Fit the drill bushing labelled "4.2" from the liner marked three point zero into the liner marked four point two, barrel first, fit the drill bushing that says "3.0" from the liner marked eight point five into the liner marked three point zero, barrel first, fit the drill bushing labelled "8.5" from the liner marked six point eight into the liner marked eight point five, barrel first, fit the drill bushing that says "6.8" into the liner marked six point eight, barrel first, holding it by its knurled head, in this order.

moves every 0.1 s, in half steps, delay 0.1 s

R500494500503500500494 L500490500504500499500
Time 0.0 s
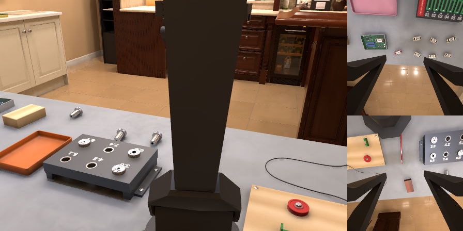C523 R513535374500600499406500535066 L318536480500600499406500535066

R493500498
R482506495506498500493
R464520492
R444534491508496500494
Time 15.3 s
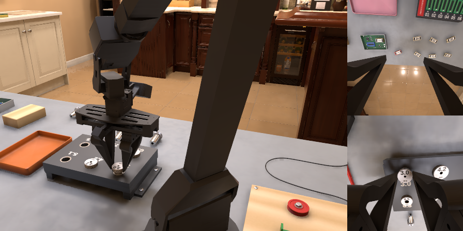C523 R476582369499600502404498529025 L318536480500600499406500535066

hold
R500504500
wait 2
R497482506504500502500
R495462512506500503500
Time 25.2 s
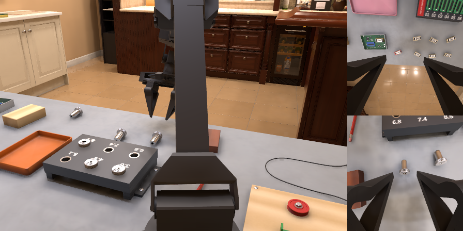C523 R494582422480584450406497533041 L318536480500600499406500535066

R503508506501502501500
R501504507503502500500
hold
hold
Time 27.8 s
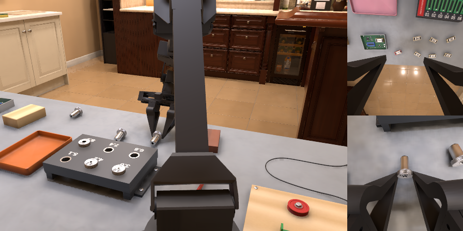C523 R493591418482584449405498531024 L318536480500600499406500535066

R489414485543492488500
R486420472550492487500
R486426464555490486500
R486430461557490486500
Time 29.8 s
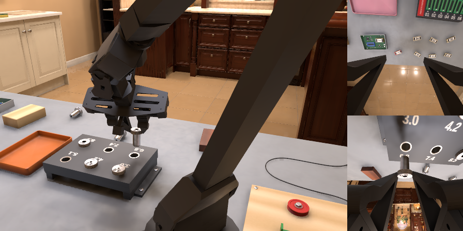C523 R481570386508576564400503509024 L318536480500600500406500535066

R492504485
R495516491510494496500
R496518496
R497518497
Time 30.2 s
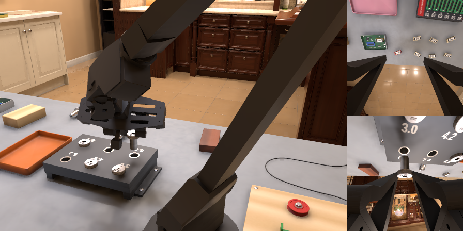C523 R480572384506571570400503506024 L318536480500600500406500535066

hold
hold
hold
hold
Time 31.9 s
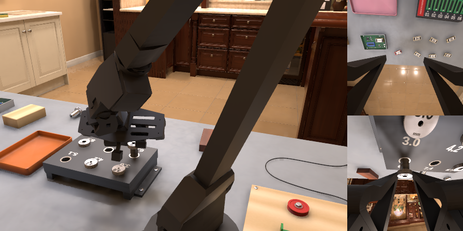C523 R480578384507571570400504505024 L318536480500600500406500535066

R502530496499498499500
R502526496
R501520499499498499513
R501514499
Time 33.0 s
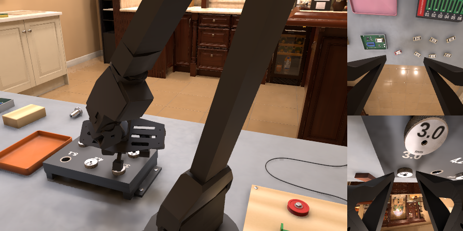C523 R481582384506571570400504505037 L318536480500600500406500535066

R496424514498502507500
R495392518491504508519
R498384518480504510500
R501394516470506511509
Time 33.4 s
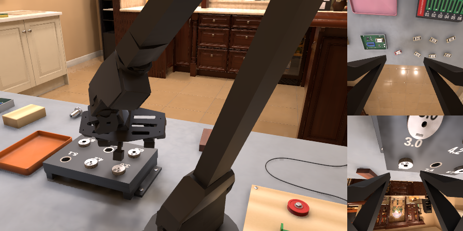C523 R481573385507574567400507503059 L318536480500600500406500535066

R501414510464506514500
R500432508461508514500
R498450507467506511500
R497466508473506509500
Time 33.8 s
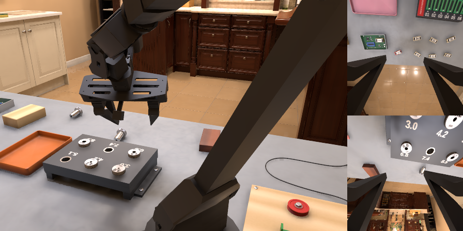C523 R482562386505586550400504504066 L318536480500600500406500535066

hold
hold
hold
hold
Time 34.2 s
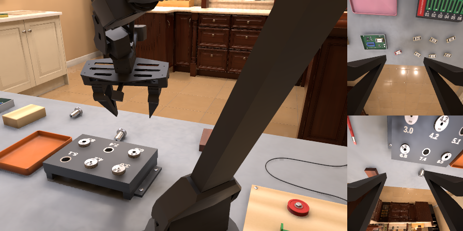C523 R482560386504591541400502505066 L318536480500600500406500535066

R495490507501500501500
hold
hold
hold
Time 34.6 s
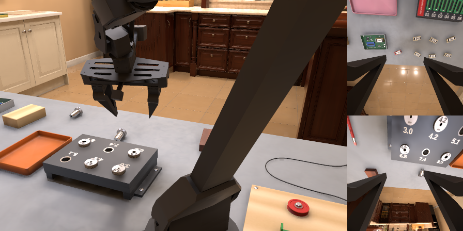C523 R481560386504591541400502505066 L318536480500600500406500535066

hold
hold
hold
hold
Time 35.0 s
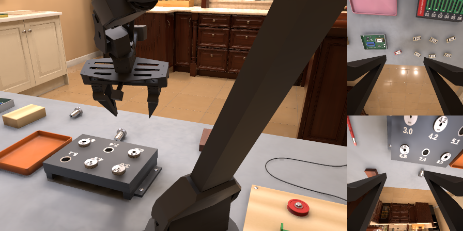C523 R481560386504591541400502505066 L318536480500600500406500535066

hold
hold
hold
hold
R498492507
done
